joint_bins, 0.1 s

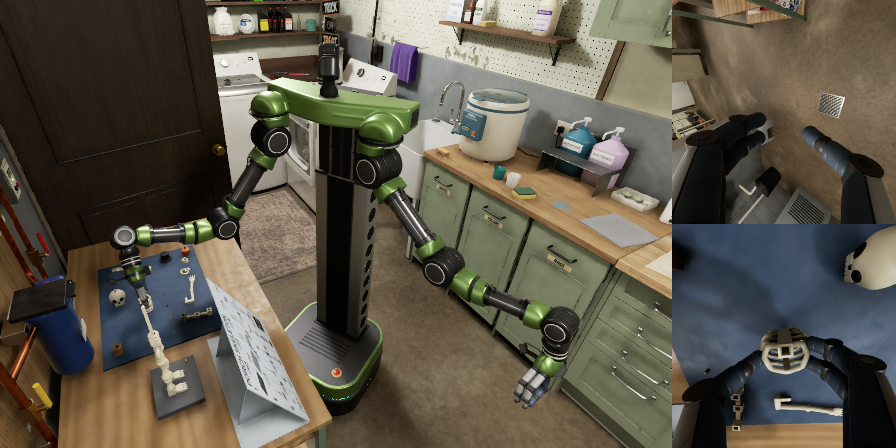R joints 24 31 76 41 -102 103, 629 -385 77, -1 0 -100, -44 -90 0, 41, tips 0 -28 144, 12 31 147, -12 28 146. L joints 76 45 54 0 -90 -103, 329 834 102, 60 -17 -78, -65 46 -60, 40, tips 0 29 146, 12 -28 147, -12 -28 147. Torso joints 576. Base. Camera 1125 692 1069, -71 -43 -55, -52 85 2

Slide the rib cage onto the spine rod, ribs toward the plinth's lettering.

128 128 128 128 128 128 53 128 128 128 128 128 128 128 128 128 128 128 128 128 128 128 81 128 128 128 128 128 128 128 128 128 128 128 128 128
